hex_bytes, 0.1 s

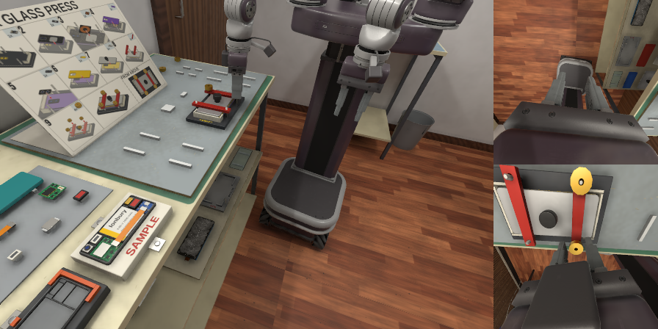R -10 349 710, 0 100 -1, 5 1 100, 36. L 273 306 541, 0 100 1, -90 -1 44, 40. Base. Camera 1253, 4 68 73, 100 -6 0

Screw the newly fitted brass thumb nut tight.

8047FB8017E97F451C9D680080080080080080093B800800800
